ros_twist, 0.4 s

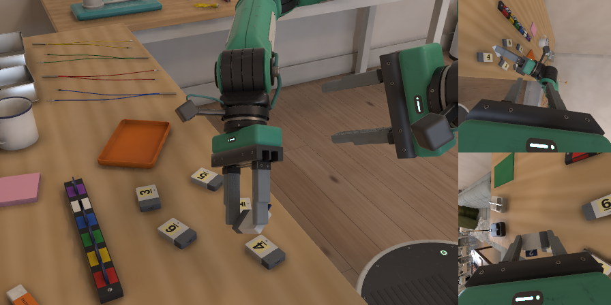R 664 120 88, 20 65 -74, 37 -75 -55, 54. L 565 163 261, 51 -74 -44, 9 -46 88, 51. Camera 839 613 545, -24 -80 -56, -96 30 0

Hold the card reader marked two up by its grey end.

right_twist: {linear: {x: -0.008, y: -0.014, z: 0.054}, angular: {x: 0.24, y: 0.55, z: -0.37}}
right_gripper: {position: 0.044}
left_twist: {linear: {x: 0.000, y: 0.000, z: 0.000}, angular: {x: 0.00, y: 0.00, z: 0.00}}
left_gripper: {position: 0.051}
